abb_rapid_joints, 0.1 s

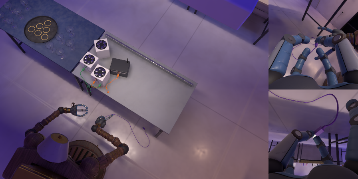R joints 40 46 -123 98 -1 -73 44, 605 -49 321, 61 -4 -79, 55 75 38, 2, tips 0 -8 178, 116 0 177, -1 14 179, -116 0 177. L joints 90 39 -117 83 136 -48 53, 598 169 431, 42 -90 -15, -16 -24 96, 34, tips 0 27 179, 27 0 179, 0 -27 179, -26 0 178. Torso joints 46. Base. Camera 158 -482 2877, 35 9 -93, 37 -93 5
T_ROB_R: MoveAbsJ [40.3,45.9,-123.1,98.1,-0.9,-72.9,44.2], vmax, fine, tool0;
T_ROB_R: g_MoveTo 1.9;
T_ROB_R: Set_thumb [0.0,-7.8,178.1];
T_ROB_R: Set_index [116.1,-0.1,176.8];
T_ROB_R: Set_middle [-0.9,13.8,179.4];
T_ROB_R: Set_ring [-116.3,0.0,176.6];
T_ROB_L: MoveAbsJ [89.6,39.0,-117.0,82.7,136.4,-47.5,52.9], vmax, fine, tool0;
T_ROB_L: g_MoveTo 34.1;
T_ROB_L: Set_thumb [0.0,26.7,178.8];
T_ROB_L: Set_index [26.8,0.4,178.7];
T_ROB_L: Set_middle [-0.2,-27.0,179.2];
T_ROB_L: Set_ring [-26.3,0.0,178.5];
Set_torso [46.0];
Set_base [0.0,0.0,0.0];

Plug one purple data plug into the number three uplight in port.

T_ROB_R: MoveAbsJ [39.3,49.0,-125.5,97.6,-5.6,-62.5,42.8], vmax, fine, tool0;
T_ROB_R: g_MoveTo 0.0;
T_ROB_R: Set_thumb [0.0,4.9,170.3];
T_ROB_R: Set_index [115.8,-0.1,177.0];
T_ROB_R: Set_middle [0.0,-9.4,164.8];
T_ROB_R: Set_ring [-116.1,0.0,176.7];
T_ROB_L: MoveAbsJ [84.5,35.5,-112.6,74.6,136.7,-50.1,49.6], vmax, fine, tool0;
T_ROB_L: g_MoveTo 34.6;
T_ROB_L: Set_thumb [0.0,26.9,178.7];
T_ROB_L: Set_index [27.1,0.4,178.7];
T_ROB_L: Set_middle [-0.2,-27.4,179.2];
T_ROB_L: Set_ring [-27.2,-0.1,178.9];
